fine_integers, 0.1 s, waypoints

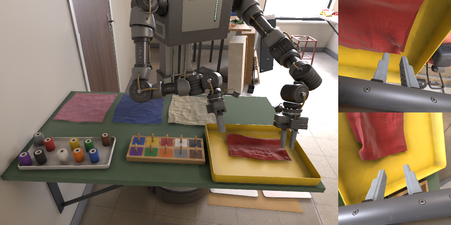R 509 -108 80, 54 -3 -84, 75 -42 50, 34. L 688 83 61, 34 -20 -92, 54 84 3, 22. Base. Camera 1079 -650 664, -74 38 -55, 45 89 1
50911,-10770,8007,23126,14558,6530,3400,68800,8272,6090,7853,26273,-1273,2185,0,0,0

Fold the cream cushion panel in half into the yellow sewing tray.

51000,-10792,7935,23203,14549,6434,3400,67341,8892,7573,9821,25579,-823,2585,-5,12,-2
